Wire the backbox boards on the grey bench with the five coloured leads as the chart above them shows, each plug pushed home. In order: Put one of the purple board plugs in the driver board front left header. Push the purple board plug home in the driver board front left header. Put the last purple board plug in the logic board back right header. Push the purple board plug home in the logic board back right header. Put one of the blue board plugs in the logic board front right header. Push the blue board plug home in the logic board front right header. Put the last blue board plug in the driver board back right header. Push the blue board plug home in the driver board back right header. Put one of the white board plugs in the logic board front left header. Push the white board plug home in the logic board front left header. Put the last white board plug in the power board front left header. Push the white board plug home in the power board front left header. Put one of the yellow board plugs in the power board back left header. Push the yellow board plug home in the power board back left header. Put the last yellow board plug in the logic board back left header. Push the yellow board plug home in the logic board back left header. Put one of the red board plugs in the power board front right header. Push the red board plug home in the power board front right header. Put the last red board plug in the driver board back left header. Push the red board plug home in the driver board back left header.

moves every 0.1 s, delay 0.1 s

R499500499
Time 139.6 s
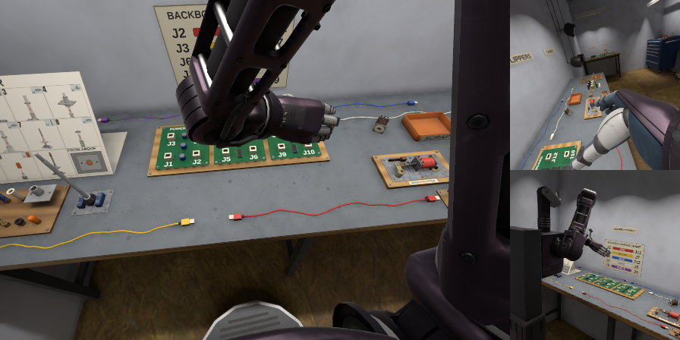C554 R515567334521561577597500474080t513490603i518589604m503590605r489590602l476588586e516489289

Rm500499500
Ri498500500m500484499r500491501l500498501
Ri496500500m500463488r500464495l502480506
Ri496500500m501453468r502447473l505455497
Ri497500500m502465463r502458456l506449473
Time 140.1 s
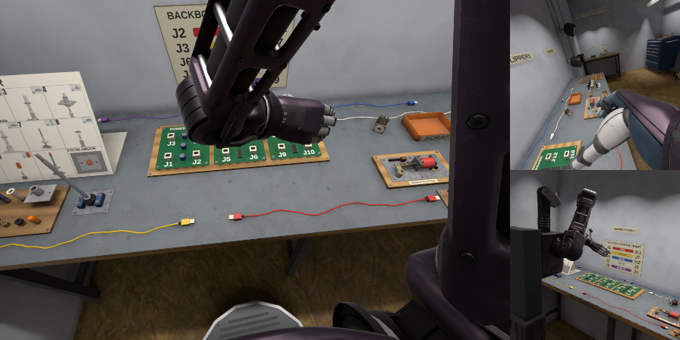C554 R515567334520561577597500474072t513490603i515589604m503561599r489564601l478575591e516489289

Rm501485474r502481463l503469461
Rl501490471
Rm500499495l500500487
Rm500500496r500501496l501500495
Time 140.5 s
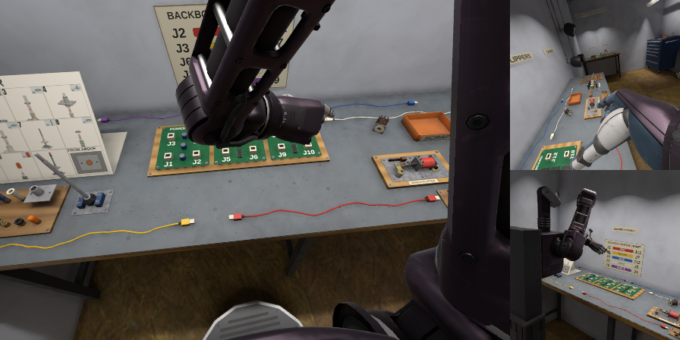C554 R515567334521561577597500474060t513489603i513589604m505536566r491533559l482532554e516489289

Rl501501497 B503503504
Rr500500498 B510509515
B520518529
B530528543
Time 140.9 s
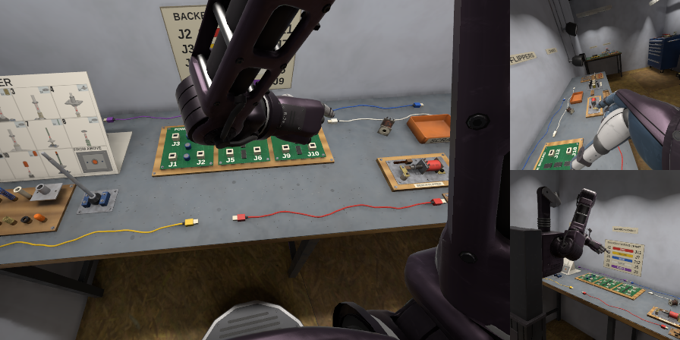C554 R514567334520561577597501474060t513489603i513589604m505536563r492534556l482533550e513489291

B537536554
B542542563
B545545568
B545545568
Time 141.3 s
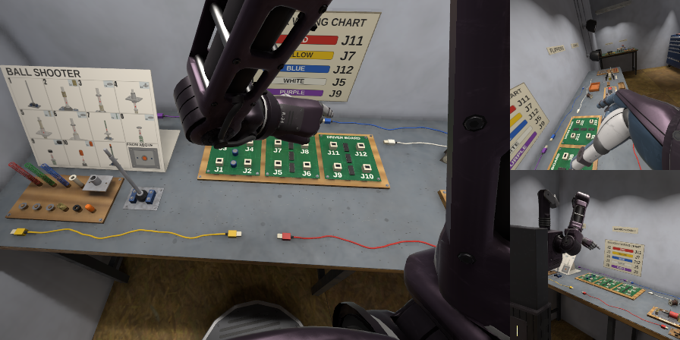C554 R515567334520561577597500474060t513489603i513589604m505536563r492533556l482533550e519489286

B543543565
B539540560
R500499498 B533533550
B525524538
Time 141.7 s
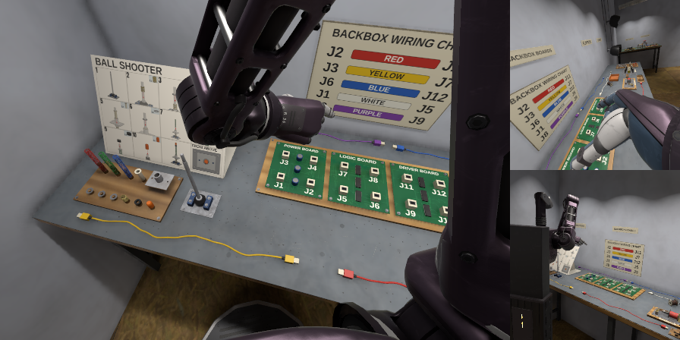C554 R515567334521561576597500474061t513489603i513589604m505536563r492533556l482533550e516489288

B516515524
hold
hold
hold
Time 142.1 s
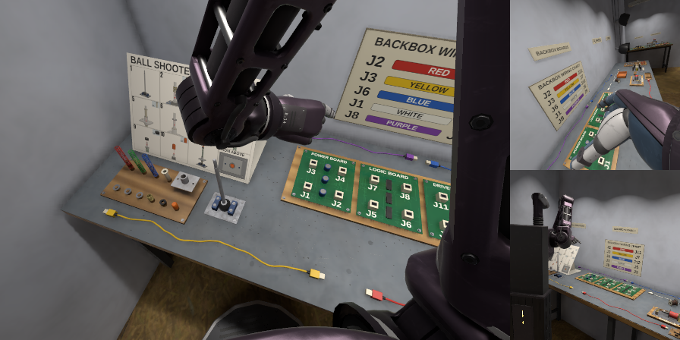C554 R515567334521561577597500474061t513489603i513589604m505536563r492533556l482533550e516488288

hold
hold
hold
hold
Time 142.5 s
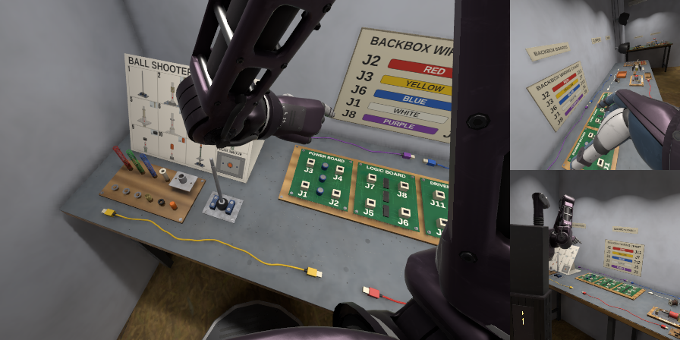C554 R515567334521561576597500474061t513489603i513589604m505536563r492533556l482533550e516489289

hold
hold
hold
R499501499499500500500
R499503498496500501500
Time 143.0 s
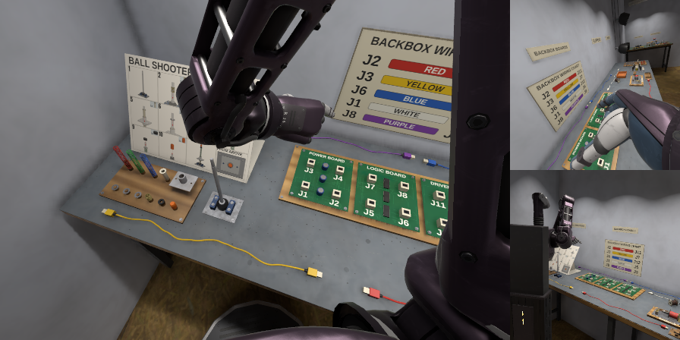C554 R515567334521561577597500474061t513489603i513589604m505536563r492533556l482533550e516489289

R500506497493501501500
R501508496491501502500
R500510496489500502500
R500512494486500503500
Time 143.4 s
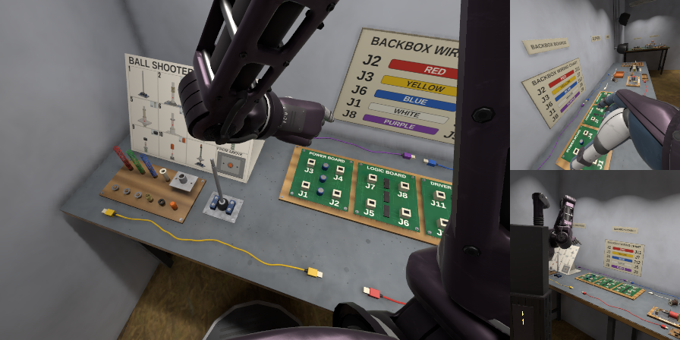C554 R516570333520569570596499473061t513489603i513589604m505536563r492533556l482533550e519490292

R499514492483500504500
R499515491480500505500
R498516489478499507500
R498517488476498508500
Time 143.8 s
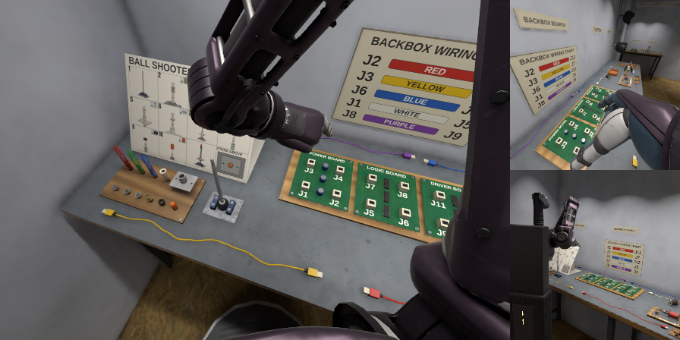C554 R515576329515585551596499474061t513489603i513589604m505536563r492533556l482533550e527492297

R497518486473497510500
R495518484471497513500e531516517
R493516483471496516500e532517515
R491514482470495519500e535520515
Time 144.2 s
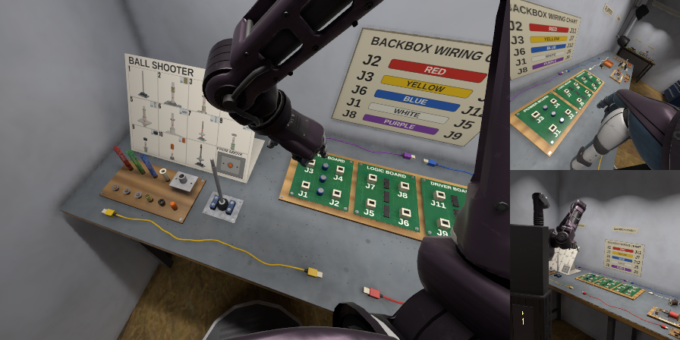C554 R514583324502598522597503476061t513489603i513589604m505536563r492533556l482533550e536497302

R490511482469494522500e538524514
R489508482469493525500e540528513
R489504484470492529500e542530510
R489499486472493534500e543532506
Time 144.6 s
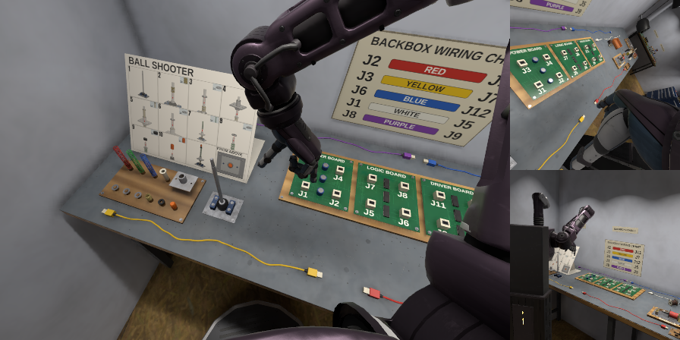C554 R508588314468591474594527478060t513489603i513589604m505536563r492533556l482533550e554509308

R490495489474494538500e545535502
R491490493477494542500e546538498
R495485499482496546500e546539493
R500481505486499550500e547540487
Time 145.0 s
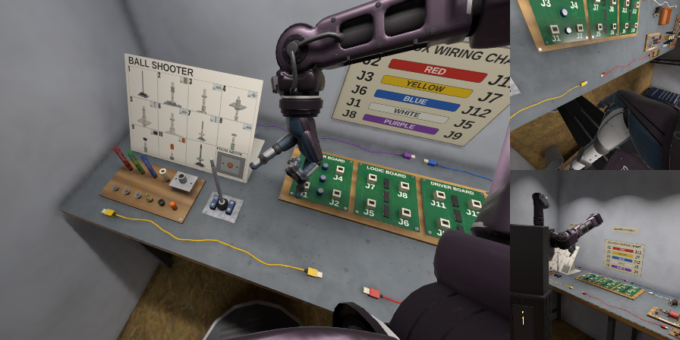C554 R504584310433549445571564470060t513489603i513589604m505536563r492533556l482533550e572523308

R508478510491503552500e546540481
R517477516497507553500e545541475
R519479524505511551500e538539474
R503488530512511538500e520537488
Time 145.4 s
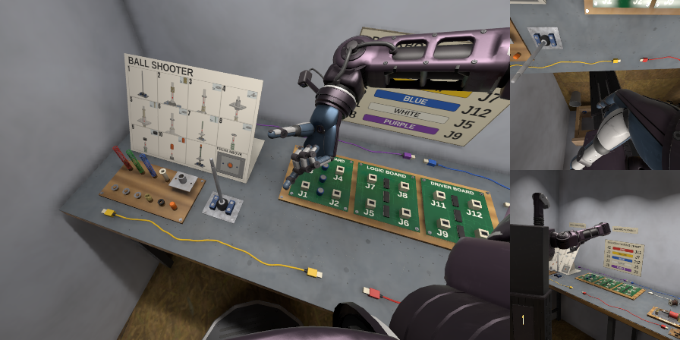C554 R507573315416488447511592462060t513489603i513589604m505536563r492533556l482533550e588539299

R479497533516510523500e499531507
R461501533515508512500e486526518
R456500533513509511500
R458498533512511513500
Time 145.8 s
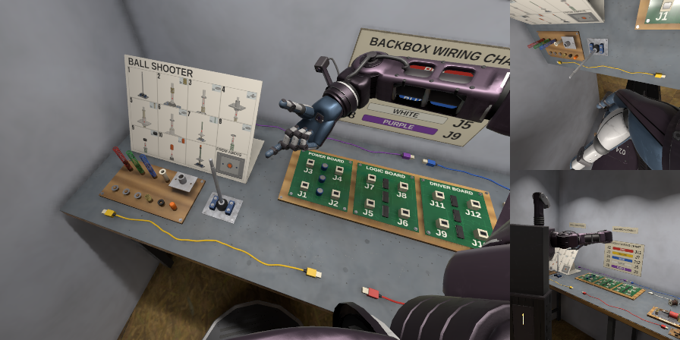C554 R502571327417471453478595479060t513489603i513589604m505536563r492533556l482533550e587548302

R462495534510514515500
R467493536509516516500
R474493539506519518500e485567502
R484494542504522518500e485578496
